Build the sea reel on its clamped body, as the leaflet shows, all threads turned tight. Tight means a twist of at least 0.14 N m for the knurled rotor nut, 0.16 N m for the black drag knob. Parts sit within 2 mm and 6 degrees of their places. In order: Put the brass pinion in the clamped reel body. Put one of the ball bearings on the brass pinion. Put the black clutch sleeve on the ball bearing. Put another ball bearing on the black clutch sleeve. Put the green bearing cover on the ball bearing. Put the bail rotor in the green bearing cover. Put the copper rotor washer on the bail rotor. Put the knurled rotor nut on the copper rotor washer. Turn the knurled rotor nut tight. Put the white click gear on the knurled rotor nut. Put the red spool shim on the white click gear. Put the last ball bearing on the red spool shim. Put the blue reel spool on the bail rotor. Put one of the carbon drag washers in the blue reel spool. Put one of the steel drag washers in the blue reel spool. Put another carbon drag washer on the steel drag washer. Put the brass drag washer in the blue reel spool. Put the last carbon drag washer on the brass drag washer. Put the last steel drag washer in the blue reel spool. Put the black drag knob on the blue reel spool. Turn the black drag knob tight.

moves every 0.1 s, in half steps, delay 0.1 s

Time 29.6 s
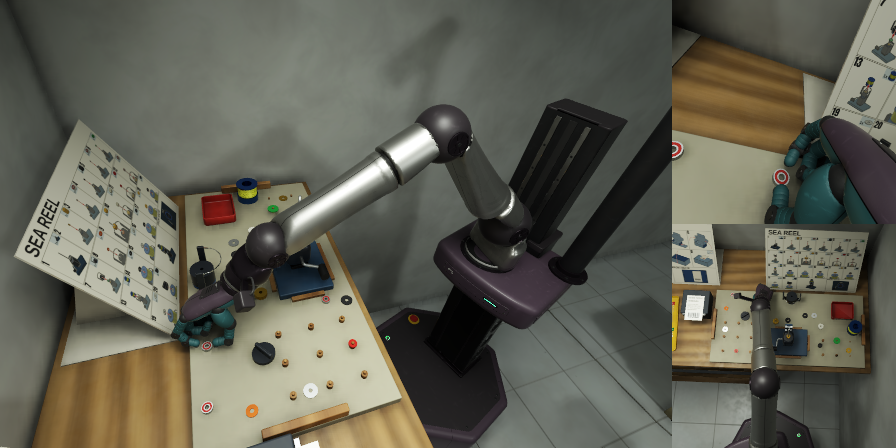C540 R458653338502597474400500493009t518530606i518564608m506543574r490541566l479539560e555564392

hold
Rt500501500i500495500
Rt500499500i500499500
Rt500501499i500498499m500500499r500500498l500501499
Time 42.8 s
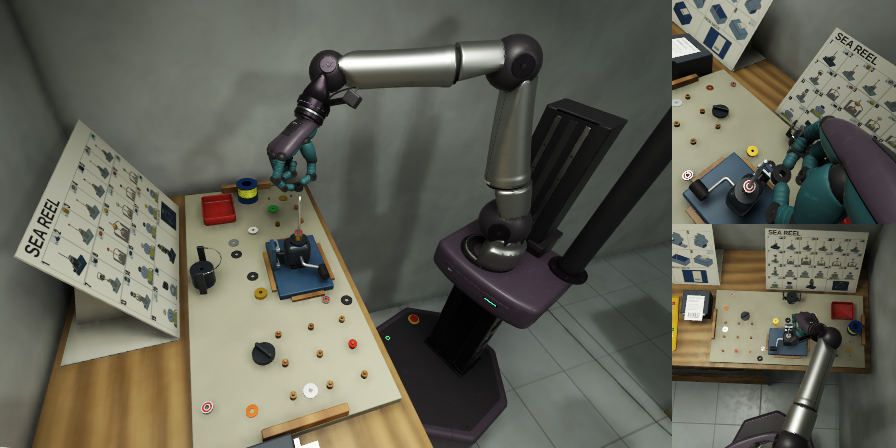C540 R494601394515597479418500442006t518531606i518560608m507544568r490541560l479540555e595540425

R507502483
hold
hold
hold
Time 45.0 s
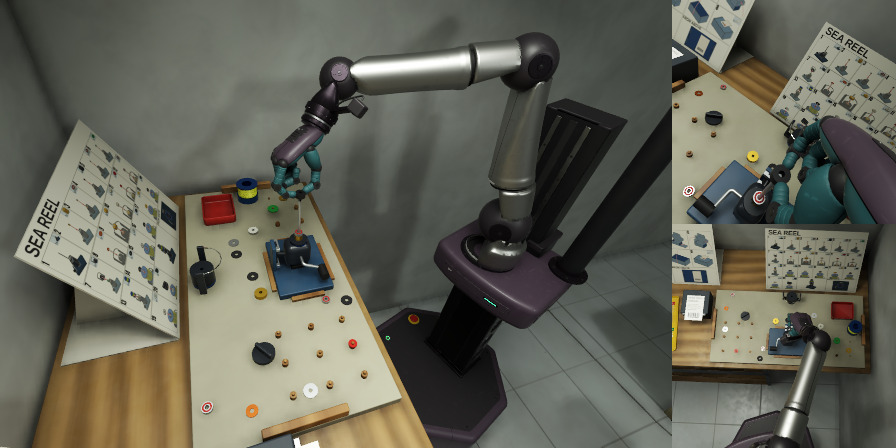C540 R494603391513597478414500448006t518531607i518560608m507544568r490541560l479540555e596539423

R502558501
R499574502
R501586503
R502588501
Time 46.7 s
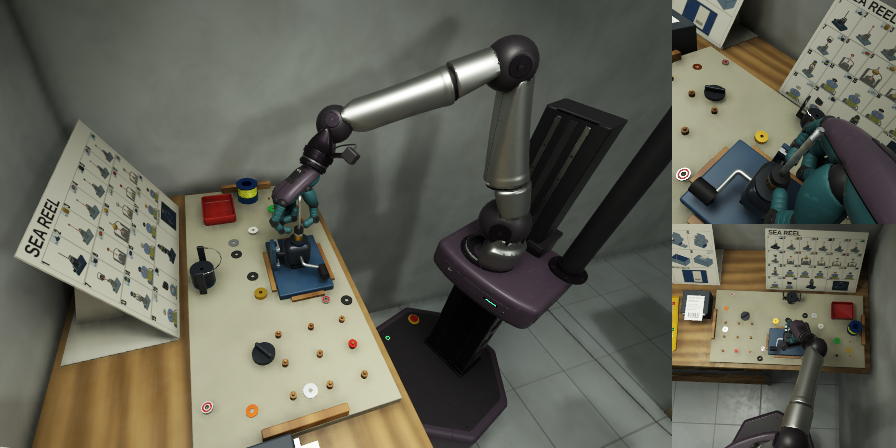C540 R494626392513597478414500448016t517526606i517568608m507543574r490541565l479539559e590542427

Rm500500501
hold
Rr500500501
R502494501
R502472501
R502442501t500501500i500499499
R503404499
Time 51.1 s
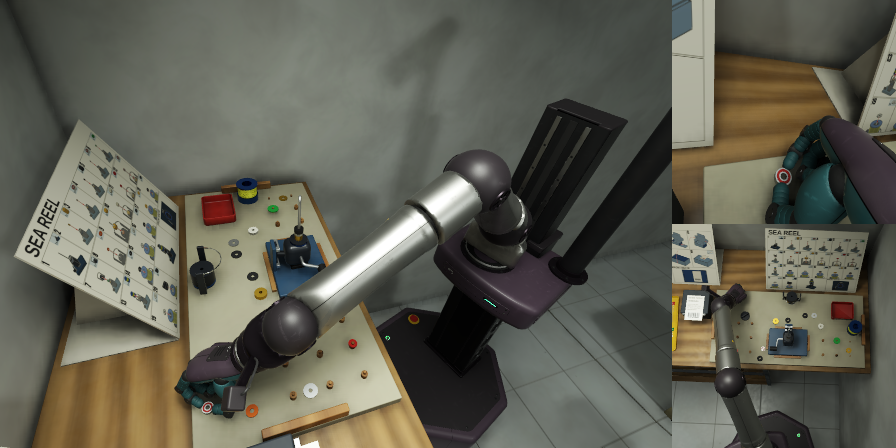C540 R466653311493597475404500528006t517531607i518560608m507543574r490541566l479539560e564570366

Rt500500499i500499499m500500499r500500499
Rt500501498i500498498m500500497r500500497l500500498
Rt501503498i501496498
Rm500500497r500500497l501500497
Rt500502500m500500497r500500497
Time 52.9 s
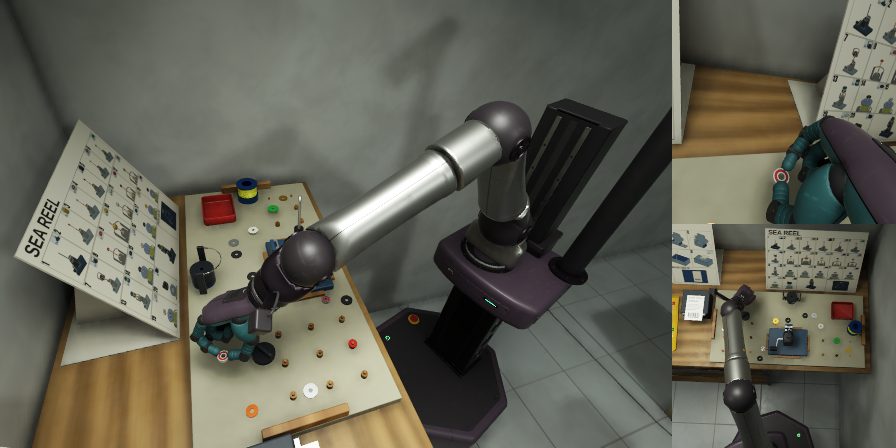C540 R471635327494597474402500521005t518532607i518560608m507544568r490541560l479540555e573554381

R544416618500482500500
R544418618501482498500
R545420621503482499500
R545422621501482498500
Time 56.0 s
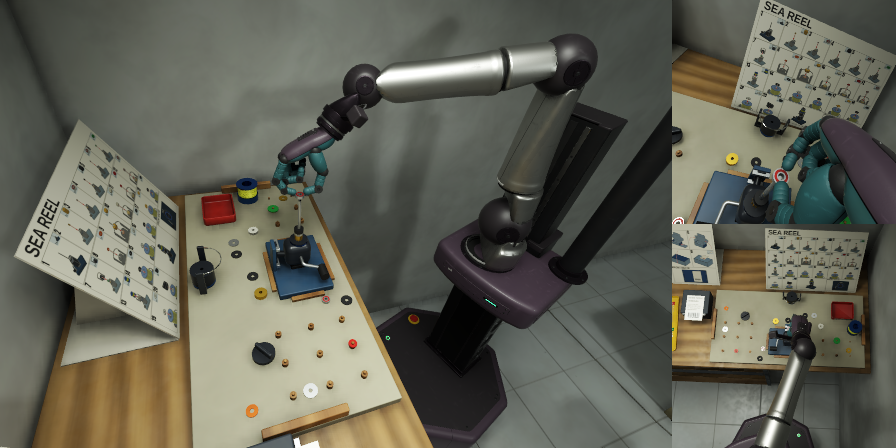C540 R495603391503597474401500488005t518532607i518560608m507544568r490541560l479540555e607537414

R502566501
R501576503
R501578503
R501570503
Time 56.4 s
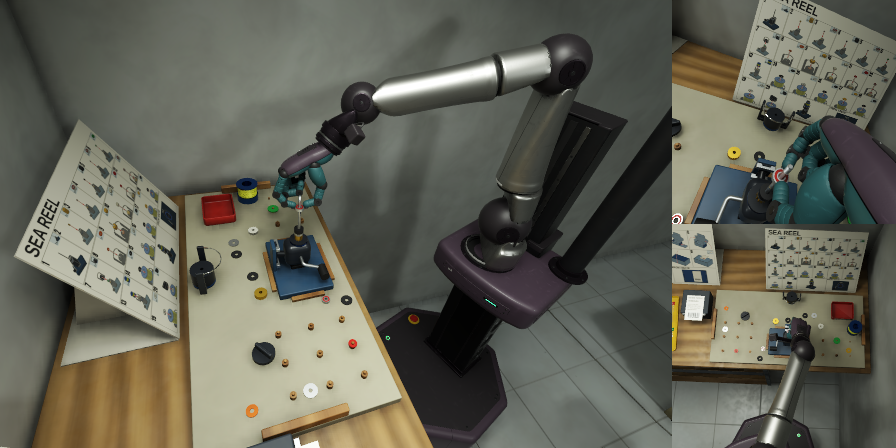C540 R495613391503597474401500488005t518532607i518560608m507544568r490541560l479540555e604537414

R502556501i500497499
R502536501i500499500
Rt500499500i500501500
Rt500496501i500504500
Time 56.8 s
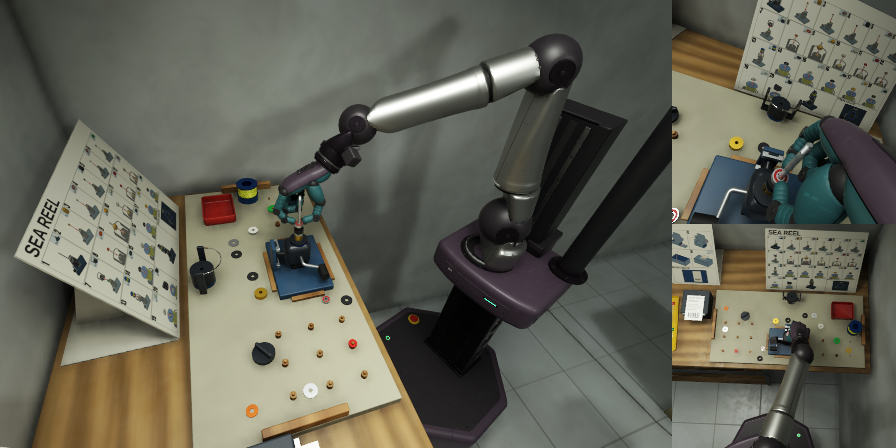C540 R495622391503597474401500488005t518532606i518560609m507544568r490541560l479540555e601538415

Rt500494500i500506499
Rt500497500i499506500m500500503r500500502l500500502
Rm500500504l500499503
Rm500500505l500499504
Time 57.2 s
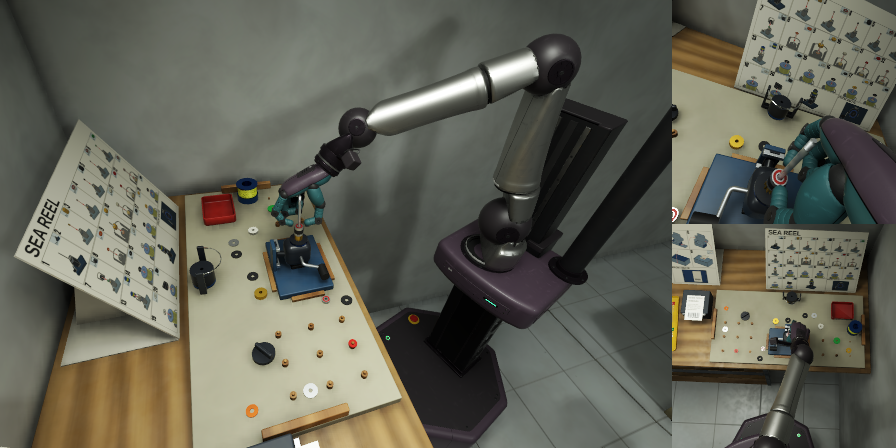C540 R495622391503597474401500488012t518527607i518565608m507543568r490541561l479540555e601538415

Rr500500502
Rm499500503r500500502
Rr500500502
Rr500500502
hold
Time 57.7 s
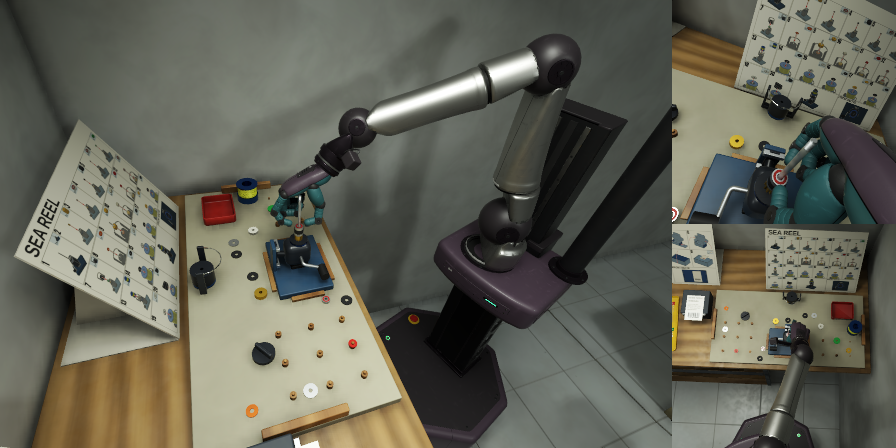C540 R495622391503597474401500488012t518528607i517567608m506543574r490541565l478539559e601538415

Rr500499501
Rr500499501
R501496503t499494500i499505500
R497482507
R493470519
R480476550
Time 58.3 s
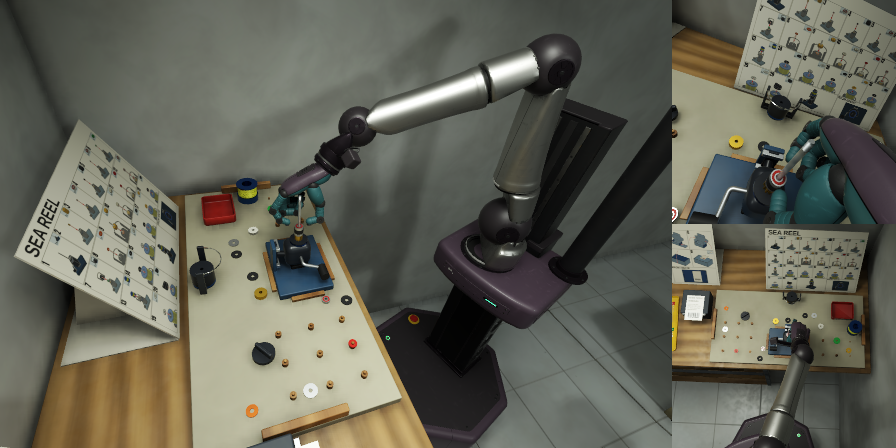C540 R494621392503597474401500488020t517522607i517571608m506543574r490540566l478539559e601538415

R466494583500502500500
R455518609
R449536620500504500500
R450548624
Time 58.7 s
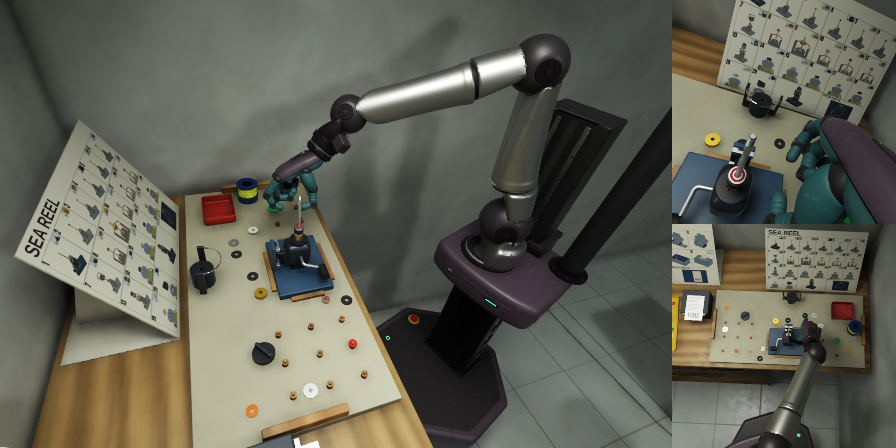C540 R489621404503597474401500489021t517522607i517572608m506543574r490540566l478539559e598539417

R450554624500504500500
R450560622500504500500e430532563
R452564619
R454572613502504501500
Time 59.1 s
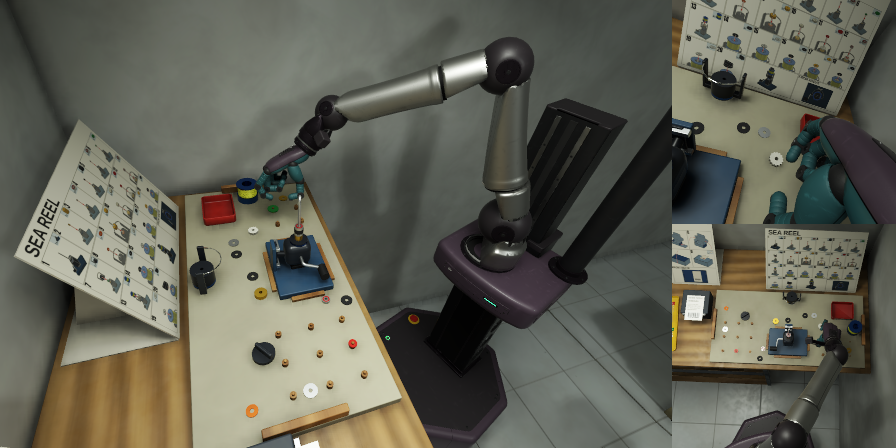C540 R480630425503597474400501491021t517522607i517572608m506543574r490540566l478539559e584544427

R458578604502504501500
R469580580
R480572557
R490550531499502502500
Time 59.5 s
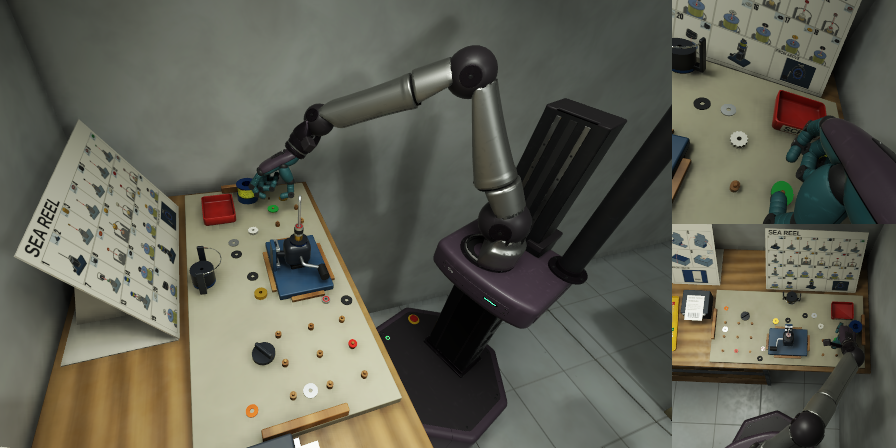C540 R474641438503597474400501492021t517522607i517572608m506543574r490540566l478539559e576549434

hold
R500510504
hold
hold
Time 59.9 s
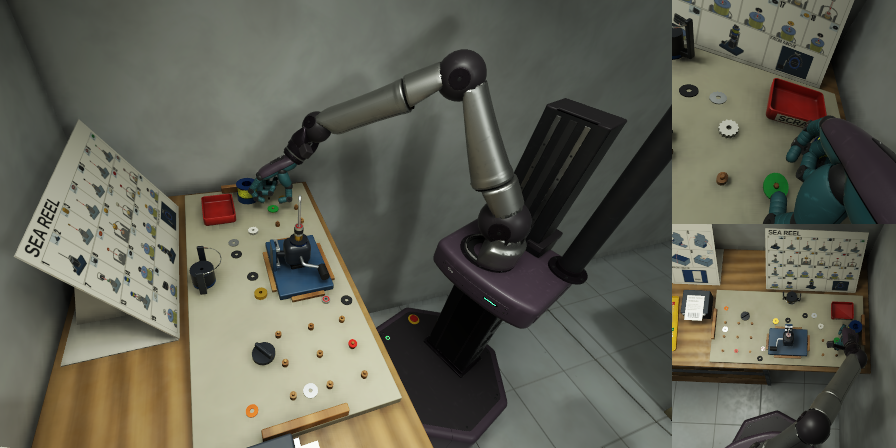C540 R473646440502597474400500493021t517522607i517572608m506543574r490540566l478539559e573552438

hold
R504506500
R504512500
R506520500
R506524500
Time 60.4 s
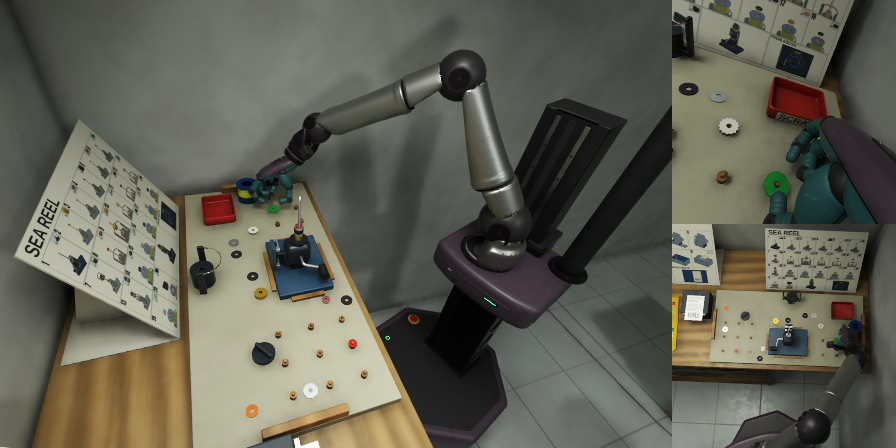C540 R474647440502597474400500493021t517522607i517572608m506543574r490540566l478539559e573553439

R504522500
R503516499t501505500i501494500
R503510499
R503506499t500505500i501494500
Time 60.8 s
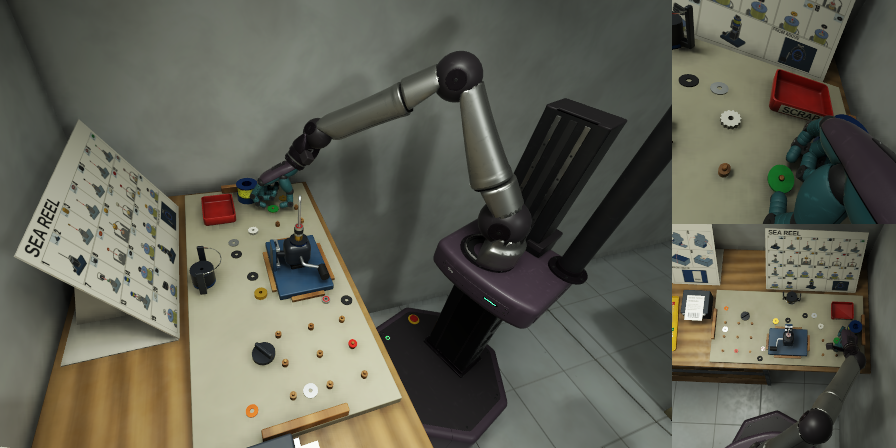C540 R474651440502597474400500493017t517524607i517569608m506543574r490540566l478539559e572554440

Ri501494500
Ri501494500
Rt500499499i500498499
Rt500501498i500497497m501500497r500500497l501500498
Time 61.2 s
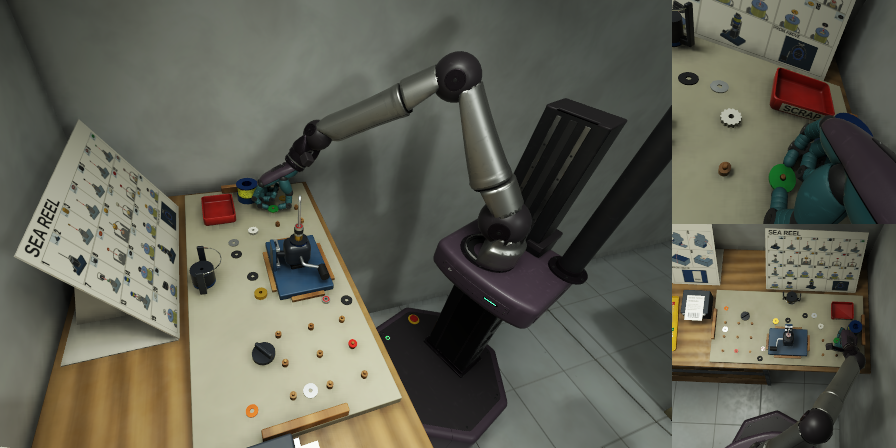C540 R474651440502597474400500493013t517526607i518564609m506543574r490540566l478539559e572554440

Rt500502498
Rt501505499i501495499m500500497r500500497l501500497
Ri501495499m500500497r500500497
Rt500504499m500500497r500500497l500500498
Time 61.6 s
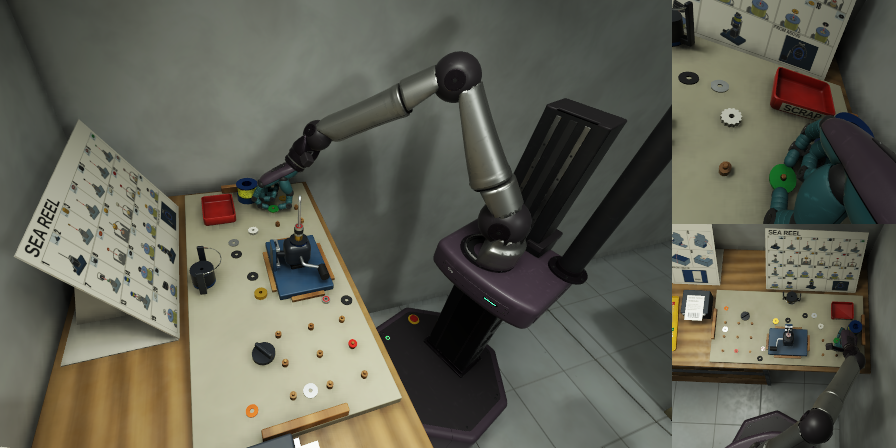C540 R474651440502597474400500493013t518526607i518565608m506543571r490540563l479539556e572554440

Rm500500497r500500497l500500498
R502496501m500500497l500501498
R503488499
R504470495m500501498r500501499l500501499
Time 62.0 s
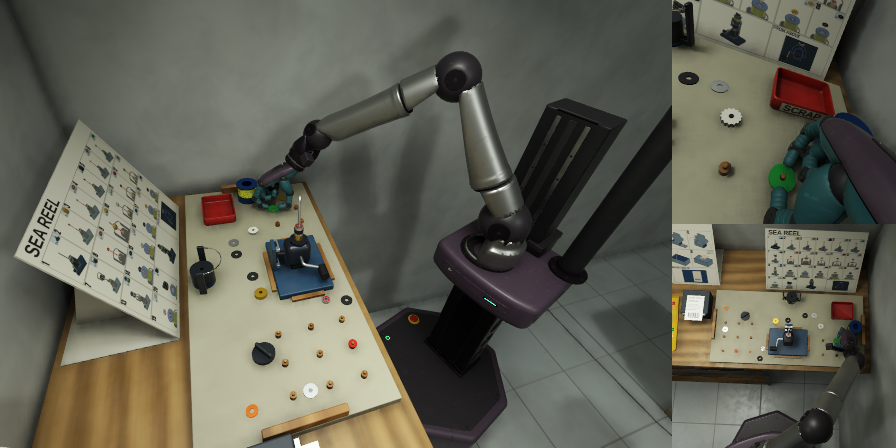C540 R474651440502597474400500493013t518527607i518565608m506543568r490540560l479540554e572554440

R507448488
R515422467
R523402447502498501500m500500499r499501499
R531394426
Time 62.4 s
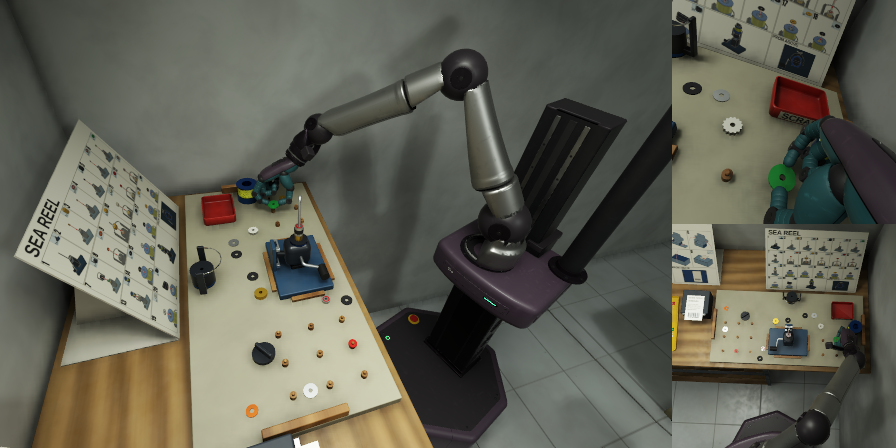C540 R475643438502597474400500493013t518527607i518565609m506544566r490541559l479541553e577549435

R537392416
R540394408500498500500
R543396405
R542398403498496499500
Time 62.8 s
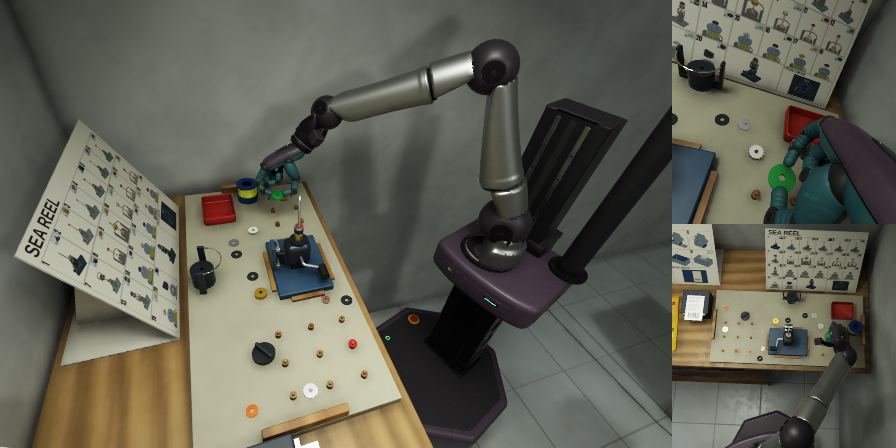C540 R480627425502597475400500492013t518527607i518565609m506544565r490541559l478541553e587542425

R543400401
R543402401
R544404399500496500500
R545410395
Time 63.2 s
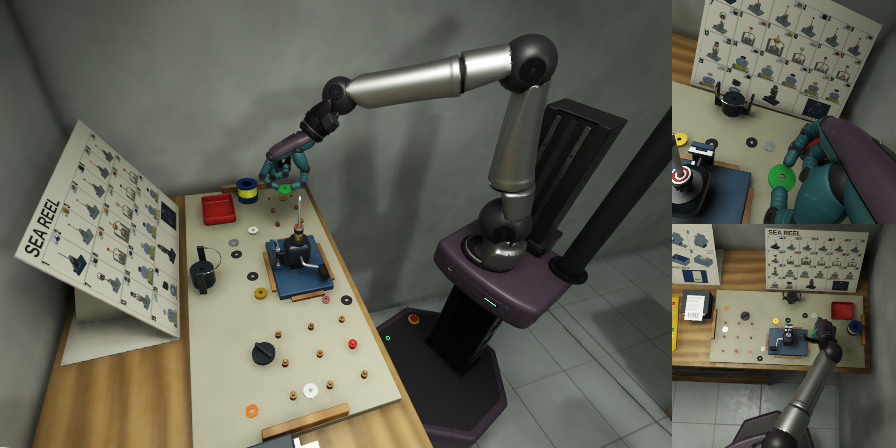C540 R487612410502597474400500491013t518527607i518565609m506544565r490541559l478541553e598538418

R545420395
R539448410
R532478429500498500500
R521498457
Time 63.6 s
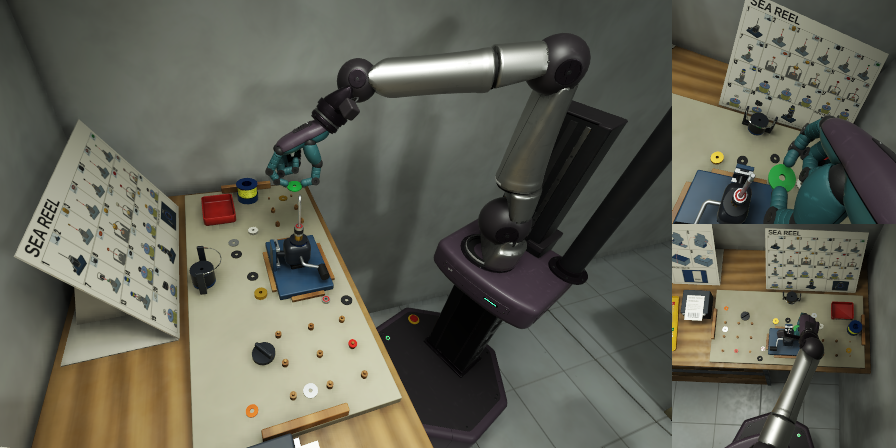C540 R493601395502597475401500490013t518527607i518565609m506544565r490541559l478541553e607537414

hold
hold
hold
R502498501498500499500
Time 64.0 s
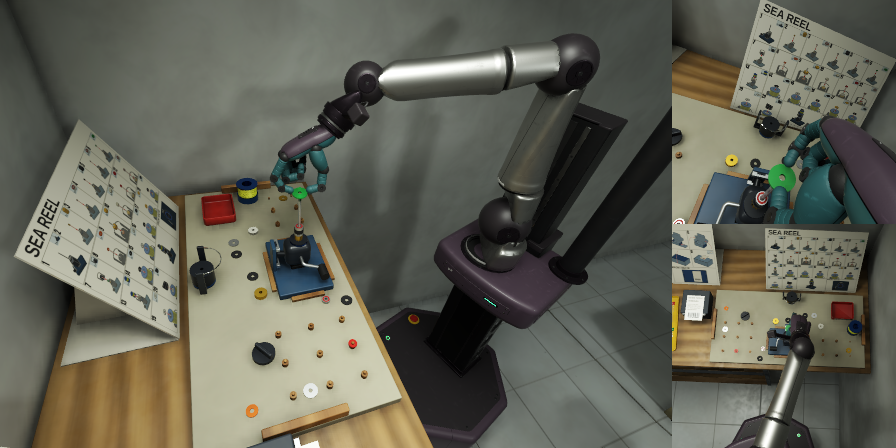C540 R495601391502597475401500489013t518527607i518565609m506544565r490541559l478541553e608537413

hold
hold
R501500503494500500500
R501502503486500499500
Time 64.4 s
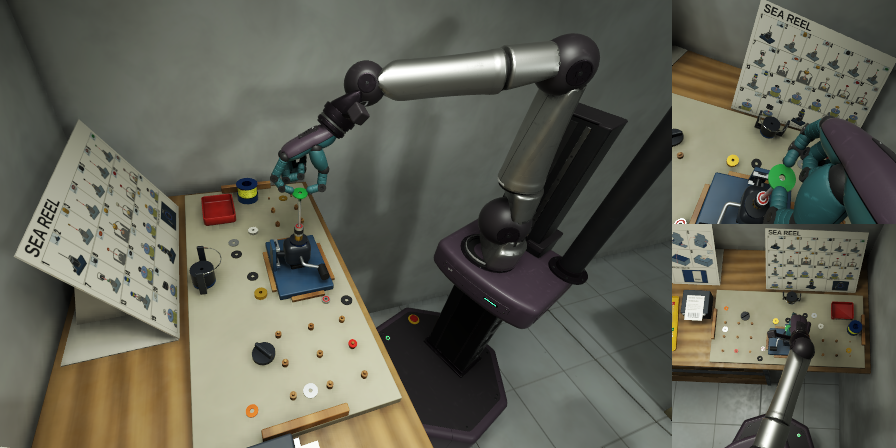C540 R495601391503597474401500489013t518527607i518565609m506544565r490541559l478541553e608537413

R500502504480498501500
R500502504478498500500
R500502504483500500500
R501506503489500500500
